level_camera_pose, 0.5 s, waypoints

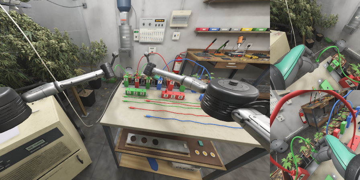R 114 318 653, -31 65 69, 93 6 36, 0, tips 14 37 124, 16 59 125, 7 45 63, -10 43 56, -22 42 51. L -147 299 581, 35 69 63, 87 0 -48, 1, tips 16 -36 124, 17 -59 127, 7 -46 63, -10 -43 56, -22 -42 51. Base. Head 0 28. Camera 451, 0 58 82, 100 0 0
R529580413469565569593506536000t500500500i500500500m500500500r500500500l500500500 L463575395535569563587500452001t500500500i500500500m500500500r500500500l500500500 B500500500 E500500

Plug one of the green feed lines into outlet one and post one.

R528581413469566569593506536000t503524489i505474488r500501499l500500499 L463575395535569563587500452000t502487495i501516494r500501500l501500500
